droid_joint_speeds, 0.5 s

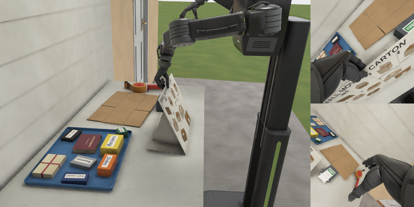R joints -65 61 94 129 90 -81 10, 313 -460 541, 0 0 -100, 100 0 0, 81, tips 13 -10 103, 18 89 104, 3 90 105, -11 90 102, -24 88 86. L joints 82 5 -112 86 75 -65 81, 432 -69 260, -49 5 -87, -87 10 49, 0, tips 13 -34 104, 21 -43 105, 5 -44 104, -8 -33 51, -17 -33 46. Torso joints 931. Base. Camera 412 1277 746, 5 -92 -40, -100 -6 1

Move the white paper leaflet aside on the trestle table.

[0.00, 0.00, 0.01, 0.00, 0.00, -0.01, 0.01, 0.00, 0.000, 0.000, 0.000, 0.000, 0.000, 0.000, 0.000, 0.000, 0.000, 0.000, 0.000, 0.000, 0.000, 0.000, 0.000, 0.19, 0.53, -0.03, 0.51, 0.00, 0.00, -0.05, 1.00, 0.000, 0.000, 0.000, 0.000, 0.000, 0.000, 0.000, 0.000, 0.000, 0.000, -0.001, -0.006, -0.001, -0.002, -0.003, -0.002, 0.000, 0.000, 0.000]
